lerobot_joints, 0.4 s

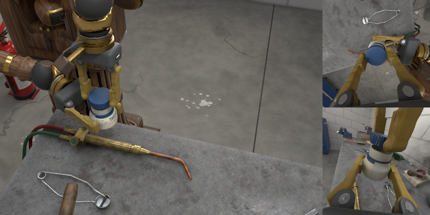R joints 89 -9 78 84 -22 30 -65, 449 322 166, 41 91 -1, 91 -41 0, 56. L joints 158 -18 -33 103 35 -62 134, 447 322 232, 14 -1 -99, -9 -100 0, 49. Torso joints 342. Camera 915 596 761, -65 -20 -74, -28 96 -1
{"right_j1.pos": 88.8, "right_j2.pos": -8.8, "right_j3.pos": 77.5, "right_j4.pos": 84.4, "right_j5.pos": -22.4, "right_j6.pos": 29.8, "right_j7.pos": -65.5, "right_grip.pos": 56, "left_j1.pos": 157.7, "left_j2.pos": -17.6, "left_j3.pos": -33.2, "left_j4.pos": 103.2, "left_j5.pos": 35.0, "left_j6.pos": -62.3, "left_j7.pos": 133.8, "left_grip.pos": 49, "t1.pos": 342.0}

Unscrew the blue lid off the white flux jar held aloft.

{"right_j1.pos": 88.8, "right_j2.pos": -8.8, "right_j3.pos": 77.6, "right_j4.pos": 84.5, "right_j5.pos": -22.4, "right_j6.pos": 29.8, "right_j7.pos": -65.5, "right_grip.pos": 47, "left_j1.pos": 156.0, "left_j2.pos": -5.4, "left_j3.pos": -38.7, "left_j4.pos": 98.3, "left_j5.pos": 28.4, "left_j6.pos": -61.7, "left_j7.pos": 122.3, "left_grip.pos": 39, "t1.pos": 342.0}
